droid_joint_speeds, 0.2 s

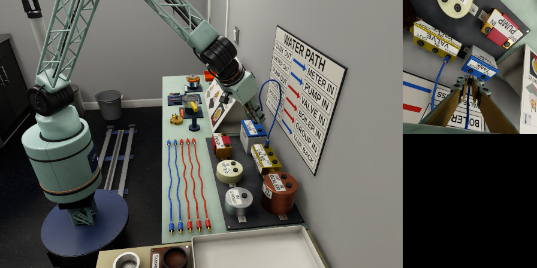R joints 28 31 99 49 37 -88, 885 -275 169, 53 23 -82, -40 91 0, 13. Torso joints 31. Camera 554 -1172 701, 10 83 -55, 99 -12 0

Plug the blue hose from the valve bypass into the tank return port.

[0.01, 0.02, 0.03, 0.09, -0.02, -0.05, 1.00, 0.000]
